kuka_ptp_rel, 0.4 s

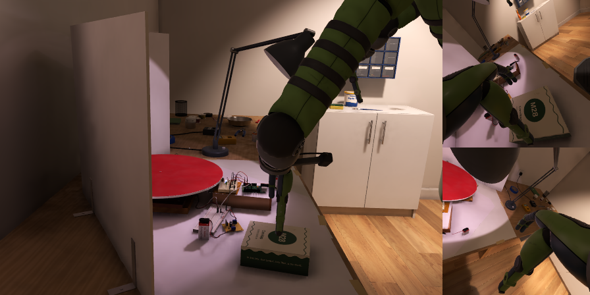R joints -59 32 -16 111 -56 38 85, 511 103 306, 0 0 -100, 100 0 0, 118, tips 15 -28 141, 23 110 144, 6 110 144. L joints 63 27 -6 101 41 65 -144, 352 623 113, 11 -14 -98, -65 74 -18, 118, tips 15 27 141, 23 -110 144, 6 -110 144. Torso joints 483. Camera -89 1232 454, 69 -68 -26, -69 -72 3

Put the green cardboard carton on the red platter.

R: PTP_REL {A1 -0.01, A2 -0.04, A3 -0.02, A4 0.06, A5 -0.03, A6 -0.03, A7 0.03}
L: PTP_REL {A1 0.69, A2 3.15, A3 0.44, A4 -2.81, A5 -2.70, A6 2.48, A7 -3.77}
